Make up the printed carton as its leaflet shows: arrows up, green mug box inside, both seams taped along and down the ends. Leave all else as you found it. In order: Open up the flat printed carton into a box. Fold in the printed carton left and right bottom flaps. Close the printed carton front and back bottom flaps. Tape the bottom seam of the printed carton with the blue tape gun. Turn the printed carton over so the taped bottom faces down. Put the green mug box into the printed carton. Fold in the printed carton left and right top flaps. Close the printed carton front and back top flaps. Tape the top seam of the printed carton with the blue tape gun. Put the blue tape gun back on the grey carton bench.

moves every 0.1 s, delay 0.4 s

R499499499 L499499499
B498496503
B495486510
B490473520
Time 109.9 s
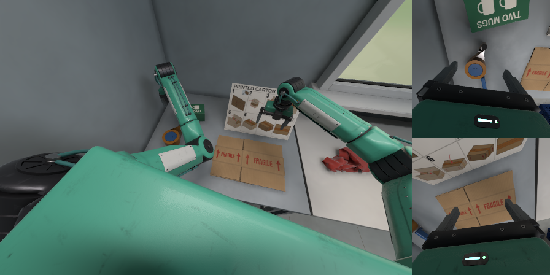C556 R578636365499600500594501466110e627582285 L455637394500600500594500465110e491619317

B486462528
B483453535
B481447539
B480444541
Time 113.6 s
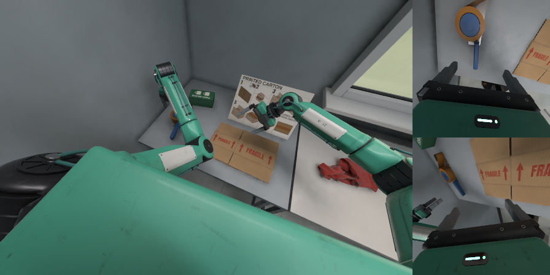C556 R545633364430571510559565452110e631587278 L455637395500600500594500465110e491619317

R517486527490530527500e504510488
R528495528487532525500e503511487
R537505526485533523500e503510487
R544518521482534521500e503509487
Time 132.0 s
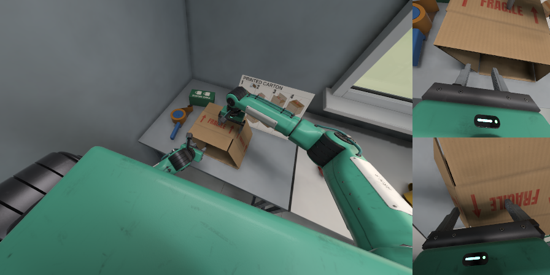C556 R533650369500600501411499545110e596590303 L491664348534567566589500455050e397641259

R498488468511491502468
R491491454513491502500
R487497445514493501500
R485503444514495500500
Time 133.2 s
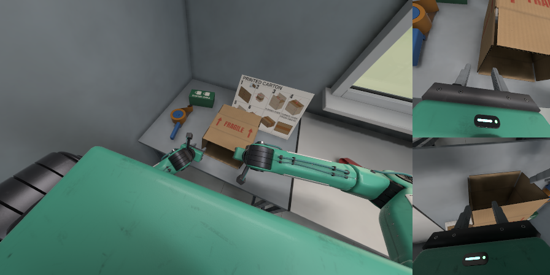C556 R540647322501589546405487528050e630597274 L491664348533567566589500455050e397641260

R508514505510507490500
R505505505506505493500
R503500503
R501500501501501499500
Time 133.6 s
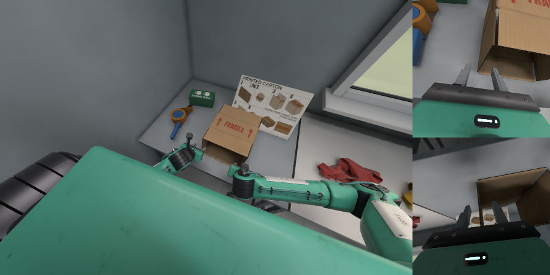C556 R542661318521577561408495538050e622610271 L491664348533567566589500455050e397641260

hold
hold
hold
R500499499
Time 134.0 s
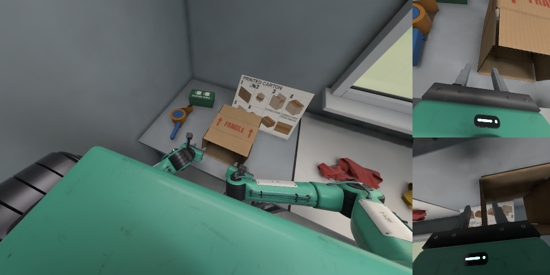C556 R545665320534567566411500545050e618614272 L491664348533567566589500455050e397641260

R501499498
hold
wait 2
R504506507502499503500 L504507506502499503500
R508513515503498505500 L509514514503499505500
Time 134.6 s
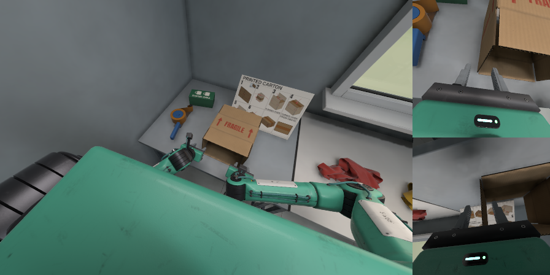C556 R545665320534567566411500546050e618614272 L491664348533567566589500455050e397641260

R510517519502499505500 L511517518502499504500
R509517519501499503500 L509518517501499503500
R506514515501499501500 L506514514
R504509509 L504509509
R502504504 L502504504
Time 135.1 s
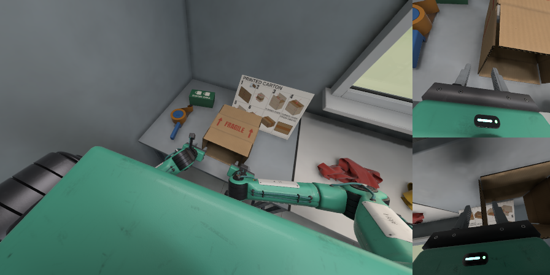C556 R547668324531567568410496544050e620613270 L493667352530567568590505456050e401643261

hold
hold
R500500499500500500460 L500499499500500500460
R500500499500500500460 L499500499500500500460
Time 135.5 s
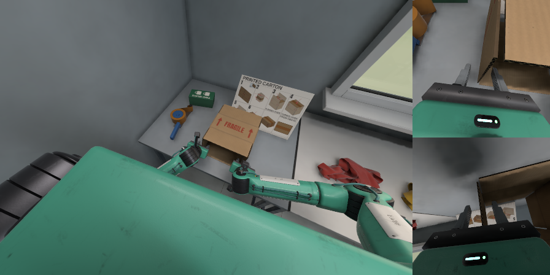C556 R549675330528567569410493544050e621613269 L496674358528567569590507457050e406645265

R500499499500500500460 L499499500500500500460
R500499499500500500480 L500499500500500500476
R500499499 L500499499
hold
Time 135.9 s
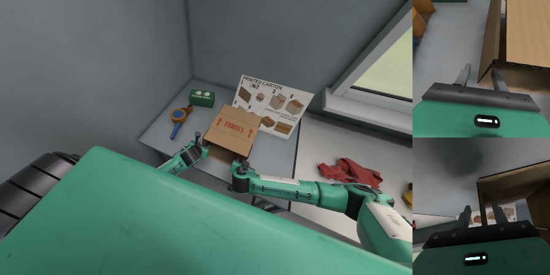C556 R550675331528567569410493544042e621613270 L496674359528567569590507457046e406645265

hold
hold
hold
hold
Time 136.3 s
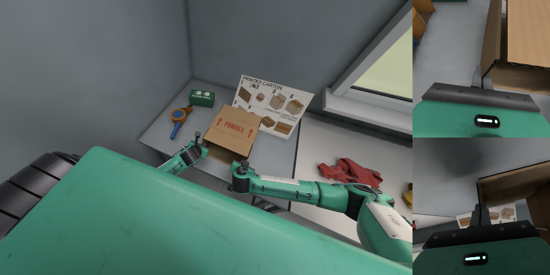C556 R550675331528567569410493543003e621613270 L496675359528567569590507456003e406645265

hold
hold
L500498498
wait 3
R500495499 L500495499
R500491499499500499500 L500490499499500499500
R499487498497500500500 L499487498497500499500
R498484498495500500500 L498484498495500500500
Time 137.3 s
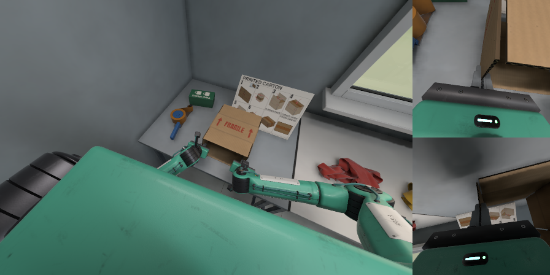C556 R550675331528567569410493543003e621613269 L496674358528567569590507457003e406645265

R497481497493500500500 L497481498494500500500
R496478497492500501500 L496479498492500500500
R493474497490501502500 L495474499490501501500
R490470496487502503500 L493469500487502502500
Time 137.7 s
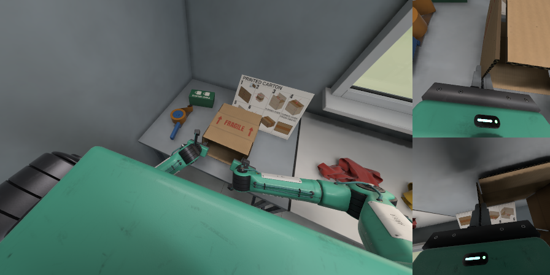C556 R549671331528569566410495544003e621611270 L496670358528570566590505456003e406645266

R485466495485505504500 L491465505485504504500
R480462495483508506500 L489461510483507506500
R474458496481510510500e482486528 L488458515482510509500
R471455497481512513500e484472534 L488456519481513511500e511470575
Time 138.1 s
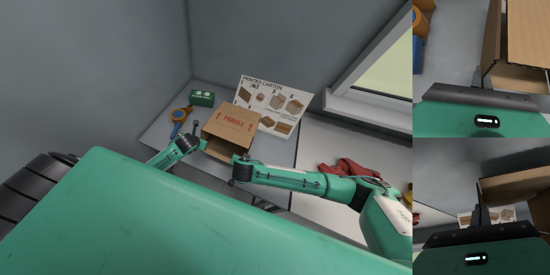C556 R547661329527579555411500545003e622608274 L494660358527579555589501455003e406644274

R472460499483513514500e488466532 L491460521483514512500e508462573
R474466500485513514500e492467525 L494465521485514512500e508458565
R475468500486513514500e495468521 L498468520486513513500e498443566
R477471502487514515500e498470515 L500471520487514513500e493429565
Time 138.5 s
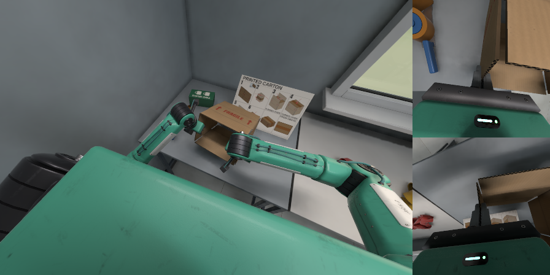C556 R538644327523593528417503555003e615603284 L489643363521594528583498445003e410639297

R477475504488514516500e498483508 L501475521487514514500e499425557
R477477505488514517500e496499503 L503477522488514514500e510425549
R478481506489516518500 L507479522489516515500e522427543
R480484507491517518500 L512483522490517516500e534430536
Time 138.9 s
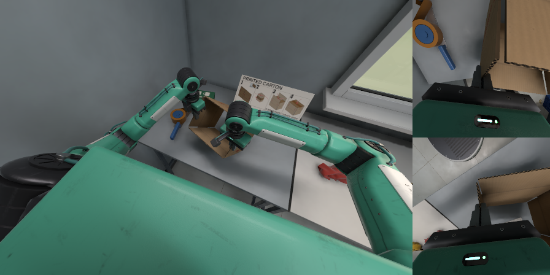C556 R528630327509600505427503569003e611589295 L486630371507600505572498431003e411619327

R480487507492517519500 L515486521491517517500e546434529
R479491507493519521500 L518489520492519519500e557439521
R480495506494521521500 L520493518493520520500e566448513
R482498505496519519500 L521498513496519517500e562464505
